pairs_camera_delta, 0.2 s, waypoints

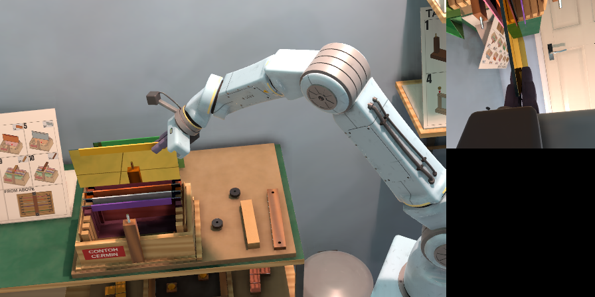R -150 -6 1389, -72 55 43, 6 66 -75, 2. Base. Camera 1218, -7 -75 -66

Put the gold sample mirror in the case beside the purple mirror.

position x=-1 y=+43 z=-5 rotation rx=-0.2 ry=-0.3 rz=+0.1 grip=-2 | base forward=+0 left=+0 turn_left=+0.0
